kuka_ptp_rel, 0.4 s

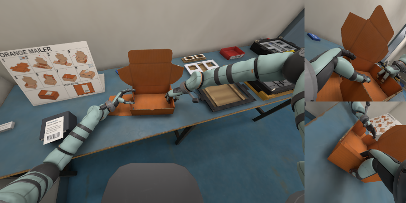R joints 101 51 -120 91 -31 23 99, 515 -113 34, 2 0 -100, 15 99 0, 4, tips 13 33 102, 24 47 103, 2 51 104. L joints 19 32 -20 93 129 -32 1, 514 108 77, 3 -99 -10, -99 -2 -10, 70, tips 20 0 105, 18 -82 105, 9 -83 105. Torso joints 204. Base. Head 0 46. Camera 160 0 553, 56 0 -83, 0 -100 0

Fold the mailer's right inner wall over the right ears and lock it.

R: PTP_REL {A1 -3.88, A2 1.17, A3 4.25, A4 -1.84, A5 -0.24, A6 3.18, A7 -4.97}
R: GRIP(0.0)
R: SET_thumb({thumb_x -0.3, thumb_y -2.7, thumb_z 2.7})
R: SET_middle({middle_x 0.0, middle_y 1.6, middle_z 0.7})
L: PTP_REL {A1 0.04, A2 0.00, A3 -0.05, A4 -0.01, A5 -0.05, A6 0.05, A7 0.02}
L: GRIP(72.6)
